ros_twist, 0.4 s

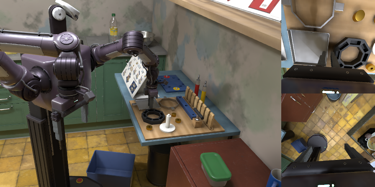R 405 -313 337, 0 0 -100, 0 -100 0, 110. L 331 414 52, 0 0 -100, 69 -72 0, 16. Base. Camera 938 -839 842, -42 78 -46, 87 50 5

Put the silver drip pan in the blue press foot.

right_twist: {linear: {x: 0.000, y: 0.001, z: 0.000}, angular: {x: 0.00, y: 0.00, z: 0.00}}
right_gripper: {position: 0.110}
left_twist: {linear: {x: 0.001, y: 0.004, z: -0.056}, angular: {x: -0.01, y: 0.01, z: -0.01}}
left_gripper: {position: 0.016}
cmd_vel: {linear: {x: 0.000, y: 0.000}, angular: {z: 0.000}}
